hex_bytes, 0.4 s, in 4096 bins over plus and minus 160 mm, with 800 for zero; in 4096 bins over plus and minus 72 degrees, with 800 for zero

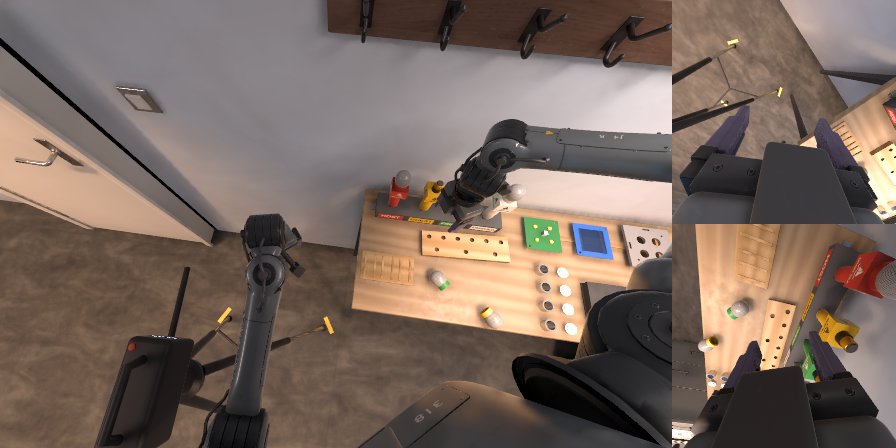R 304 711 302, 3 100 1, -33 0 95, 70. L -150 727 206, -6 99 10, 85 0 53, 94. Base. Camera 967, 0 93 36, 100 0 0

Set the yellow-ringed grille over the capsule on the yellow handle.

7475C19187EA7A5631420800800800800800800000800800800
